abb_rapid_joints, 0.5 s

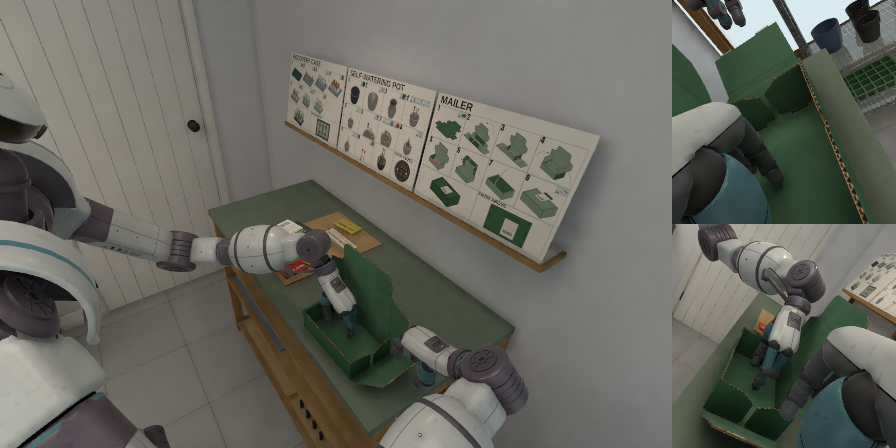R joints 41 45 -11 88 102 -87 -72, 641 -340 139, 4 32 -95, 10 94 33, 24, tips 22 26 153, 23 86 154, 9 54 90. L joints 53 20 -48 94 58 -72 -32, 639 -72 23, 1 0 -100, -19 98 0, 40, tips 22 -17 153, 21 -100 155, 8 -54 93. Torso joints 516. Base. Camera 220 -685 866, 47 69 -55, 83 -56 -1
T_ROB_R: MoveAbsJ [41.0,45.4,-11.2,88.1,101.8,-87.4,-71.7], vmax, fine, tool0;
T_ROB_R: g_MoveTo 23.8;
T_ROB_R: Set_thumb [21.8,25.8,153.1];
T_ROB_R: Set_index [22.6,86.2,154.1];
T_ROB_R: Set_middle [8.8,53.9,90.4];
T_ROB_L: MoveAbsJ [52.9,20.1,-47.6,94.1,58.3,-71.7,-32.2], vmax, fine, tool0;
T_ROB_L: g_MoveTo 39.6;
T_ROB_L: Set_thumb [21.7,-17.1,153.3];
T_ROB_L: Set_index [21.0,-100.0,154.6];
T_ROB_L: Set_middle [8.3,-54.3,92.6];
Set_torso [516.3];
Set_base [0.0,0.0,0.0];

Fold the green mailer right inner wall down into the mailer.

T_ROB_R: MoveAbsJ [40.1,45.0,-11.6,81.9,100.5,-88.0,-78.5], vmax, fine, tool0;
T_ROB_R: g_MoveTo 19.7;
T_ROB_R: Set_thumb [21.8,28.9,153.4];
T_ROB_R: Set_index [22.6,85.2,154.1];
T_ROB_R: Set_middle [8.8,54.5,92.2];
T_ROB_L: MoveAbsJ [52.5,19.9,-47.9,93.2,57.6,-71.0,-32.4], vmax, fine, tool0;
T_ROB_L: g_MoveTo 43.7;
T_ROB_L: Set_thumb [24.5,-17.0,153.8];
T_ROB_L: Set_index [21.0,-105.9,154.5];
T_ROB_L: Set_middle [8.3,-54.5,92.5];
Set_torso [515.2];
Set_base [-0.1,0.0,0.0];
